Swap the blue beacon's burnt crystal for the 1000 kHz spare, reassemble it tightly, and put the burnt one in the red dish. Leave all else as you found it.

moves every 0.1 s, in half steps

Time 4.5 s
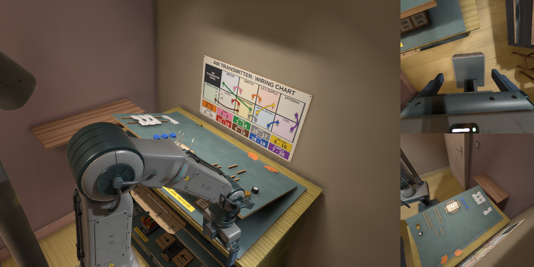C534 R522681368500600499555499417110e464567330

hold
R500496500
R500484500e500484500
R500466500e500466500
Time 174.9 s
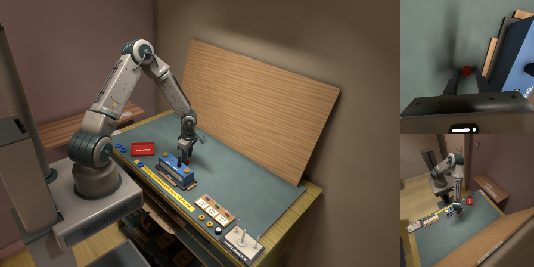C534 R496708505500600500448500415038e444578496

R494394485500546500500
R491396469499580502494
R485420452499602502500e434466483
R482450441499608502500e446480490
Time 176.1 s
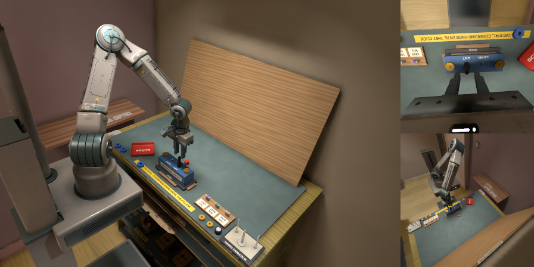C534 R488685480500600500428500569032e422569493

hold
hold
R500532500
R500564498
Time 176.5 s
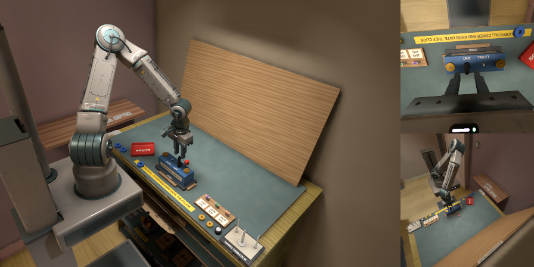C534 R488687480500600500429500570032e423570494

R500578498
R500566500
R498540500
R500514500
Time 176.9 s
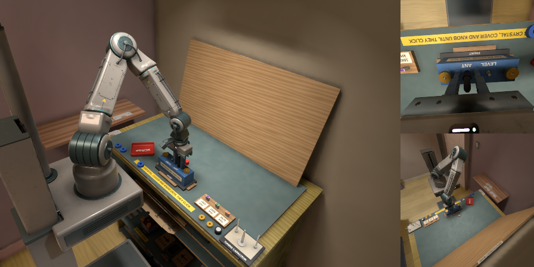C534 R487700479500600500429500570032e430576499

hold
R500498500500500500468
R500500500
hold
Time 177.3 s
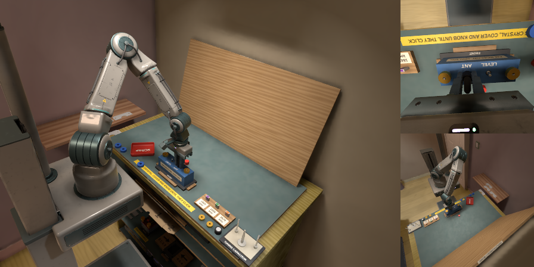C534 R487700479500600500429500570019e431576499

hold
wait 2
R500500500500454500500
R500500500500406500500e519480477
R500500500500380500500
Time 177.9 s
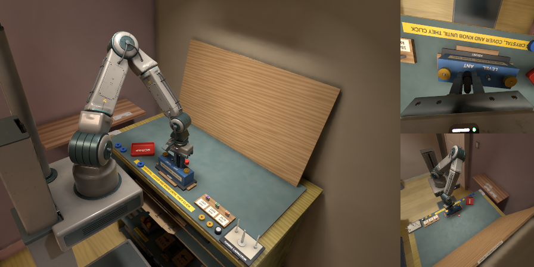C534 R487700479500600500411500545019e433574497

R500500500500378498500
R500500500501380498500
R500500500501380498500e525476465
R502500500501380498500
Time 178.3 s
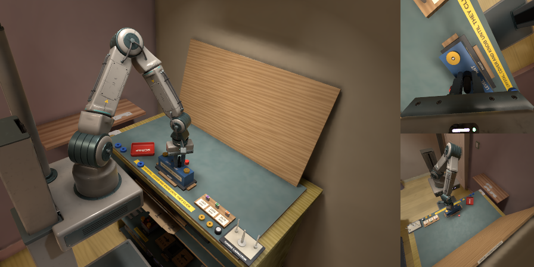C534 R487700479499600500408499462019e438569490

R502500500501380498500
R502498500501380498500
R502498500501380498500
R502498500501382498500
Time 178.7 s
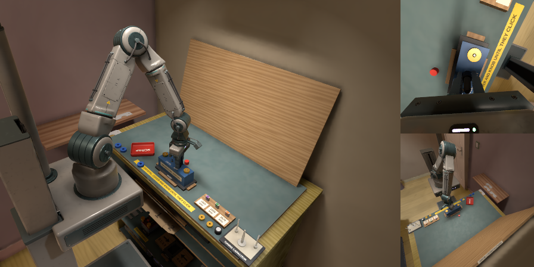C534 R487700479499600499468499405019e443565482

R502498500501382498500
R502498500503380497500
R502498500503380497500
R502498500501380498500
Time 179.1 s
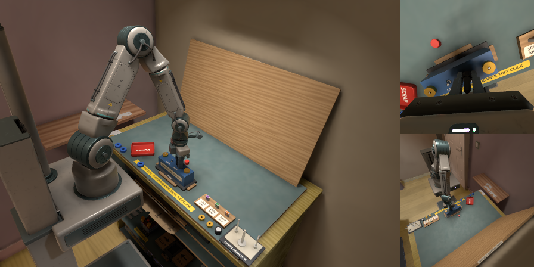C534 R487700479500600499550500414019e449562474

R502498500502380500500
R502498500502380500500e523492468
R502498500502382500500
R501498498502382500500
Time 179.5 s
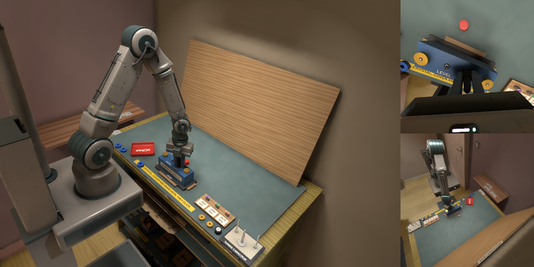C534 R487700480499600499598500481019e454560468

R501498498502380500500
R501498498502380500500
R501498498502380500500
R501498498500382498500
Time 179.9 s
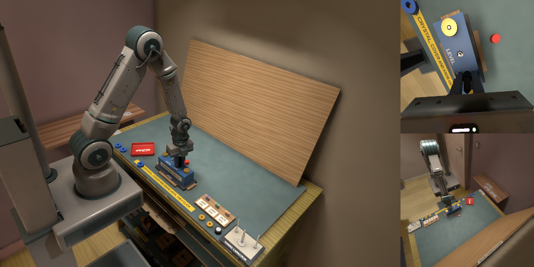C534 R487700480499600500579501561019e459560461

R501498498500382498500
R501498496500380500500
R501498496500380500500e518500471
R503498495500380500500
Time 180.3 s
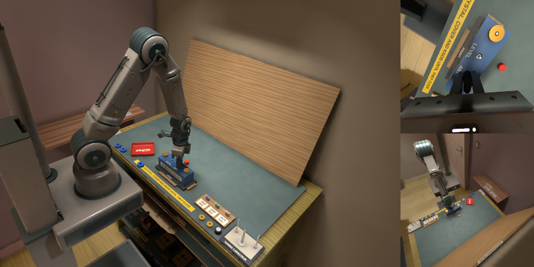C534 R487700480499600500506500600019e463560455

R501498496500382500500
R501498496500382500500
R501498496500388500500e536510444
R503498495500428500500
